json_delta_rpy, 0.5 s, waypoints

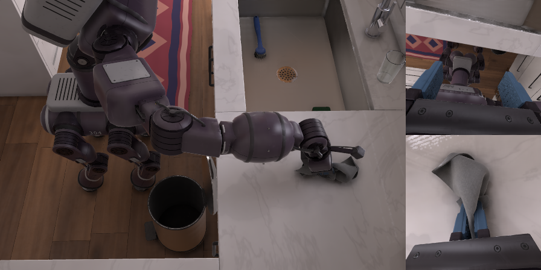R 808 -563 939, 42 -7 -90, -11 -99 2, 8. L 553 -41 1189, 0 0 -100, 0 -100 0, 94. Camera 473 -1083 1971, -1 52 -85, 100 -1 -1

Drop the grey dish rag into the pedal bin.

{"right": {"position": {"x": -2.1, "y": 0.9, "z": 15.9}, "rotation": {"roll": 0.4, "pitch": 0.2, "yaw": -0.5}}, "left": {"position": {"x": 0.2, "y": -0.1, "z": -0.2}}}
